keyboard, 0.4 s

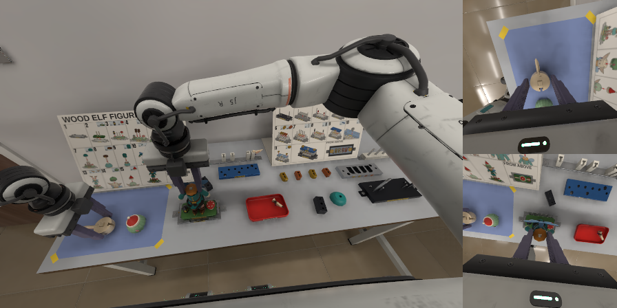R -116 393 224, 0 100 0, 99 0 12, 37. L -422 532 164, 0 100 0, -12 0 99, 59. Base. Head -5 48. Camera 1316, 0 74 67, 100 0 0

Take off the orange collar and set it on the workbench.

R> d15 r37 w7 x10 L> d5 r81 w2
